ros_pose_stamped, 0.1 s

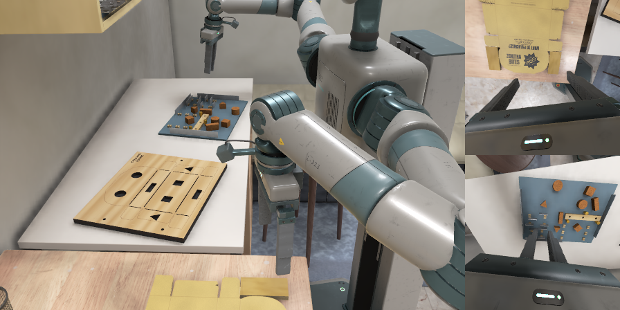R 354 -729 176, 13 -5 -99, 47 88 1, 26. L 355 364 207, 0 0 -100, 0 -100 0, 128. Base. Camera 516 980 761, -12 -86 -50, -99 16 -3
right_pose: {position: {x: 0.3542, y: -0.7291, z: 0.1762}, orientation: {x: 0.240, y: 0.968, z: -0.010, w: 0.072}}
right_gripper: {position: 0.0261}
left_pose: {position: {x: 0.3547, y: 0.3638, z: 0.2074}, orientation: {x: 1.000, y: 0.001, z: 0.000, w: 0.002}}
left_gripper: {position: 0.1280}
base: {forward: 0.0000, left: 0.0000, turn_left: 0.000}

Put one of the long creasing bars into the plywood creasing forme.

right_pose: {position: {x: 0.3359, y: -0.7671, z: 0.1231}, orientation: {x: 0.223, y: 0.974, z: -0.009, w: 0.041}}
left_pose: {position: {x: 0.3549, y: 0.3638, z: 0.2073}, orientation: {x: 1.000, y: 0.001, z: 0.000, w: 0.001}}
base: {forward: -0.0001, left: 0.0000, turn_left: 0.000}
